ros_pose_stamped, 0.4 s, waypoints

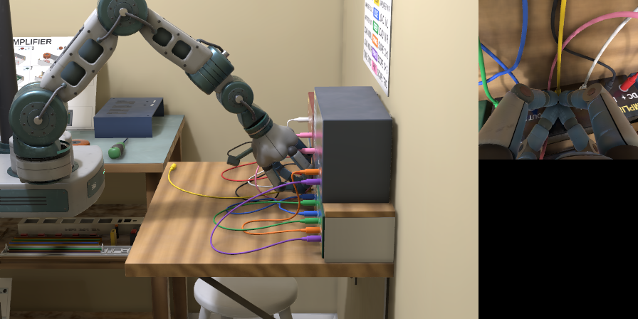R 643 -21 47, 57 17 -81, 59 61 54, 3, tips 0 -14 155, 14 0 155, 0 8 153, -9 0 153. Base. Camera 568 -1697 604, -4 96 -29, 100 3 -2
pose: {position: {x: 0.6432, y: -0.0205, z: 0.0472}, orientation: {x: 0.394, y: 0.865, z: 0.205, w: 0.234}}
gripper: {position: 0.0025}
thumb: {thumb_x: 0.0000, thumb_y: -0.0135, thumb_z: 0.1550}
index: {index_x: 0.0137, index_y: 0.0000, index_z: 0.1548}
middle: {middle_x: 0.0000, middle_y: 0.0080, middle_z: 0.1527}
ring: {ring_x: -0.0090, ring_y: 0.0000, ring_z: 0.1531}
base: {forward: 0.0000, left: 0.0000, turn_left: 0.000}

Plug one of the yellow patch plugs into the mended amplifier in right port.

pose: {position: {x: 0.6569, y: -0.0210, z: 0.0503}, orientation: {x: 0.384, y: 0.807, z: 0.254, w: 0.369}}
gripper: {position: 0.0000}
thumb: {thumb_x: 0.0000, thumb_y: 0.0083, thumb_z: 0.1411}
index: {index_x: -0.0182, index_y: 0.0000, index_z: 0.1309}
middle: {middle_x: 0.0000, middle_y: -0.0195, middle_z: 0.1309}
ring: {ring_x: 0.0186, ring_y: 0.0000, ring_z: 0.1313}
base: {forward: 0.0001, left: 0.0000, turn_left: 0.000}
